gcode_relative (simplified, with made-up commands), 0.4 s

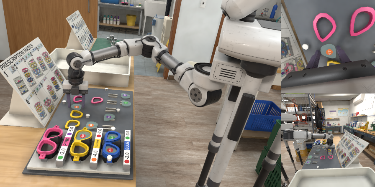R 803 74 23, 0 -1 -100, -88 -47 0, 54. Base. Camera 252 901 619, 25 -85 -46, -94 -33 11

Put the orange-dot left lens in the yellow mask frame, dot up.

G91 G1 X-0.9 Y1.0 Z7.3 A0.0 B0.0 C0.0 S43.5
